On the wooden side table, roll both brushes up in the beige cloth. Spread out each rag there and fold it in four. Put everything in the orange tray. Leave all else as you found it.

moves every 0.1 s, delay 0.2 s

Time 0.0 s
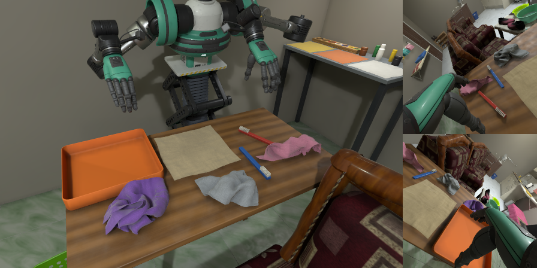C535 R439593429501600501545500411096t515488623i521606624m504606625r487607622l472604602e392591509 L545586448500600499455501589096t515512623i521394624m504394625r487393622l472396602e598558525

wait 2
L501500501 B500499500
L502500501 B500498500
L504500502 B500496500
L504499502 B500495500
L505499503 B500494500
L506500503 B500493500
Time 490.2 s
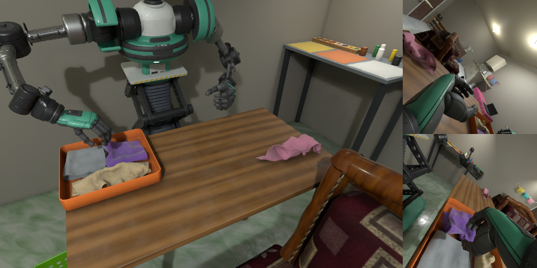C535 R416618409519598505594480528029t515525624i521569625m504569625r487569622l472571609e339556462 L508599450426491433433500574026t515474624i521433625m504433625r487432621l472431609e537607584

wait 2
R502500502500499500500t500496500i500503500m500503500r500504500l500504500
R504500504500497499500t500497500r500503500l500503500
R505500506500497499500t500494500i500506500m500506500r500506500l500506500
R505500507501497499500t500498500i500502500m500502500r500502500l500502500
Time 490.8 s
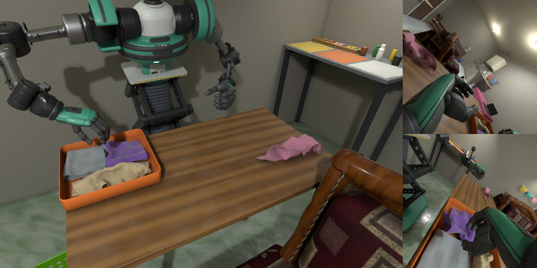C535 R415617409517598505594483529030t515524624i521569625m504569625r487570622l472572609e339555463 L508599450426491433433500574026t515474624i521433625m504433625r487432621l472431609e537607584

R506500508501497499500t500494500i500506500m500506500r500506500l500506500
R507500508501496499500t500498500i500502500m500502500r500502500l500502500
R507501508500497499500t500493500i500507500m500507500r500507500l501506500
R507501508500497499500t500498500i500502500m500502500r500501500l500501500
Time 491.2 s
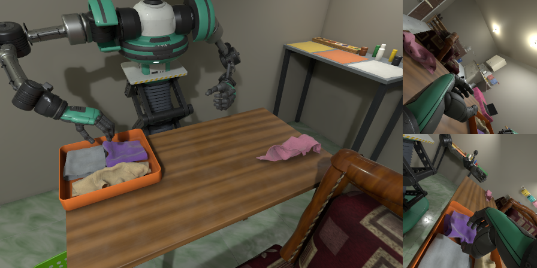C535 R418617412518598507592481533043t515518624i521576625m504576626r487577622l472579609e340556462 L508599450426491433433500574026t515474624i521433625m504433625r487432621l472431609e537607584

R507501508500497499500t501493500i500506500m500506500r500506500l501505500
R507501507t501498500i500501500m500501500r500501500l500502500
R507502506501498500500t500493500i500507500m500506500r500507500l500507500
R507503506t500494500i500506500m500506500r500506500l501503500
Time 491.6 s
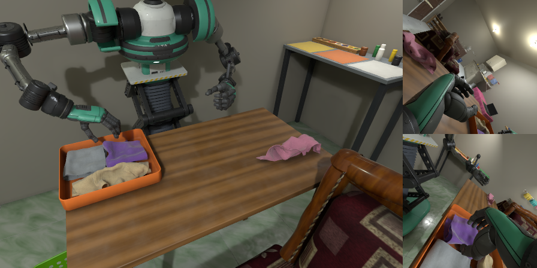C535 R421618415519598507590480537053t515513624i521581625m504581626r487581622l473583609e340556462 L508599450426491433433500574026t515474624i521433625m504433625r487432621l472431609e537607584

R507509506
R506515505l500502499
R505521504
R504523503l499502500e504501494
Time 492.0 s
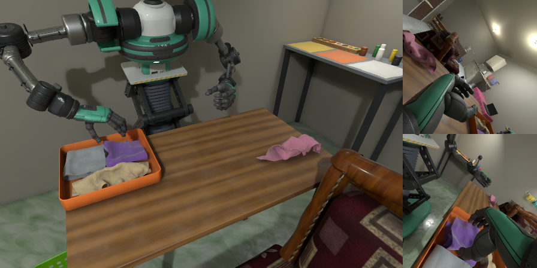C535 R424620418519598509590479538065t515507624i521587625m504587626r487587622l473587609e341557460 L508599450426491433433500574026t515474624i521433625m504433625r487432621l472431609e537607584

R504520503
R503514501499500499500
R502511502
R501507501
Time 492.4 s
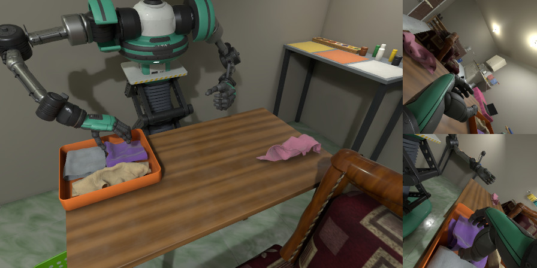C535 R425629419519598509590479538066t515506624i521587625m504587626r487588622l472590609e342558458 L508599450426491433433500574026t515474624i521433625m504433625r487432621l472431609e537607584

R500504501
R500501500
hold
hold
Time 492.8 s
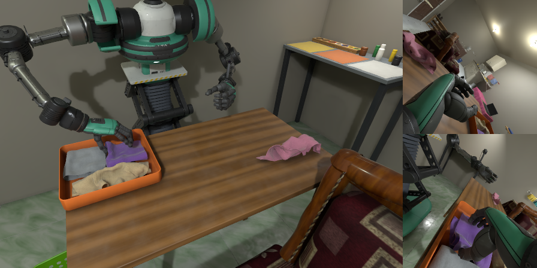C535 R426632419519598508590479539066t515506624i521587625m504587626r487588622l472589609e343558458 L508599450426491433433500574026t515474624i521433625m504433625r487432621l472431609e537607584

R500500500
Rt500501500i500499500r500498500l500499500
R500500501500500501500t500506500i500497500m500499500r500494500l500494500
R500501501t500503500m500498500r500499500l500499500
R501501501499500502500t500503500r500495500l500496500
R501502502499501502500t500507500i500496500m500497500r500496500l500496500
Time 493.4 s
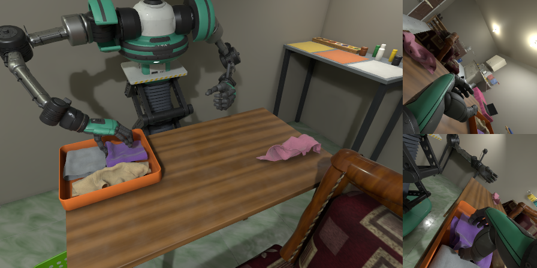C535 R426632419519598508590480539062t515509624i521585625m504587626r487584622l472585610e343558458 L508599450426491433433500574026t515474624i521433625m504433625r487432621l472431609e537607584

R501501502499501502500t499500500i500499500m500500499r500498499l500498500
R501501502t500504500i500497500m500498500r500497499l500497500
R501501502t500499500m500498500r500500499l500501500
R502501502t500502500m500499500r500497500l500498500
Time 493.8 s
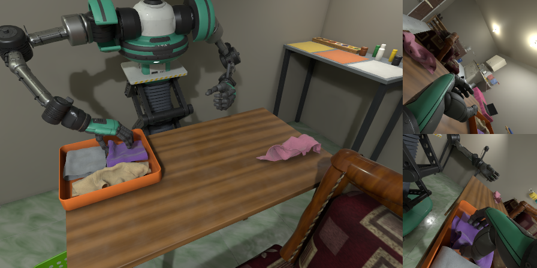C535 R426632420517598507591482538055t515513624i521582625m504584625r487581622l472582610e343558458 L508599450426491433433500574026t515474624i521433625m504433625r487432621l472431609e537607584

Rt500507500i500496500m500498500r500497500l500498500
R502501501t500504500i500496500m500495500
R502501502
R502501502t500501500i500497500m500495500r500498500l500497500
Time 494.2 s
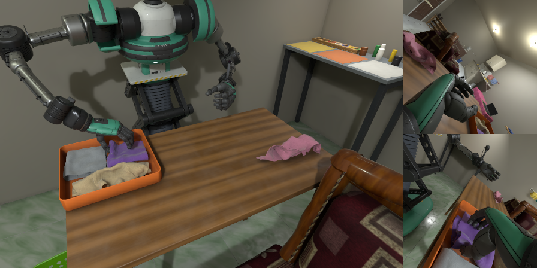C535 R427633420516598507591483538049t515516624i521579625m504583625r487578621l472580610e343558458 L508599450426491433433500574026t515474624i521433625m504433625r487432621l472431609e537607584

R502500502i500499500m500500499r500497500l500496500
R502500502t500505500i500497500m500499500r500496500l500495500
R502500502t501510499i500495500m500498500r500496500
R502501501t501512498i500494499m500497500
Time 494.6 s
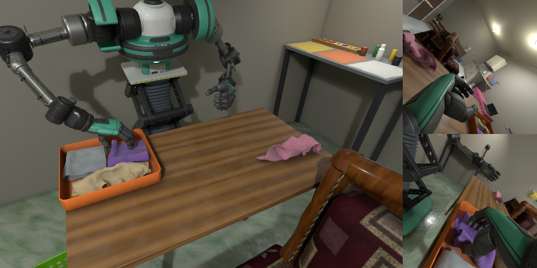C535 R427633421516598507591482538044t515518624i521576625m504578625r487575621l472577610e343558458 L508599450426491433433500574026t515474624i521433625m504433625r487432621l472431609e537607584

R502501501500500499500t501510498i500494499m500496500r500497500l500497500
R502500501t500507498i500495499m500495499r500496500l500496500
R502500501t500505499l500496500
Ri500497500m500497500r500497500l500497500
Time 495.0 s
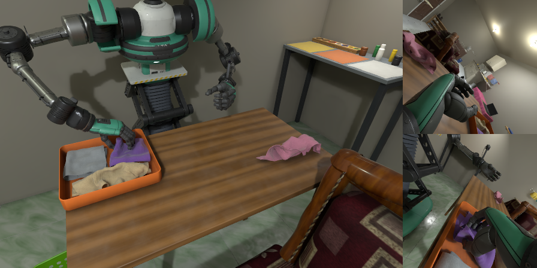C535 R428634422517598507591482538027t516530623i521569624m504574625r487571621l472573610e343559458 L508599450426491433433500574026t515474624i521433625m504433625r487432621l472431609e537607584

Rt500503500i500497500m500498500r500497500l500498500
R500500500501500500500t500503500i500497500m500497500l500497500
Rr500497500
Rt499499500l500497500
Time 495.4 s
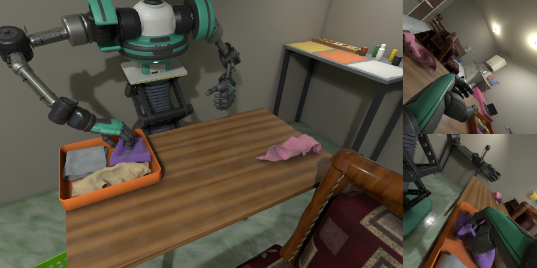C535 R429634422517598507591482538020t516534622i521566624m504571625r487567621l472570610e343559458 L508599450426491433433500574026t515474624i521433625m504433625r487432621l472431609e537607584

Rt499497501r500497500l500497500
Rt500501500i500499500m500498500
Rt500504499i500498500
R499500500t500505499i500497500m500498500
Rt500504499m500498500r500499500l501499500
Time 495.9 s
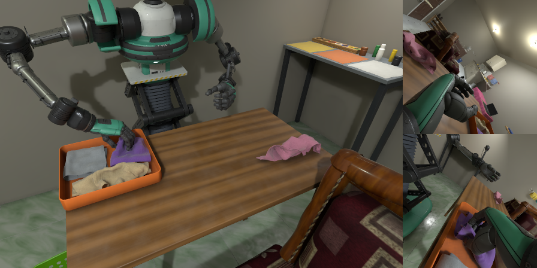C535 R429634422517598508591481538016t516534622i521564624m504567624r488563621l472565610e343559457 L508599450426491433433500574026t515474624i521433625m504433625r487432621l472431609e537607584

R499501500500499499500i500497500
R499501500t500503500m500498500r500498500l500498500
Rm500498500
R498500499i500498499r500498500l500498500
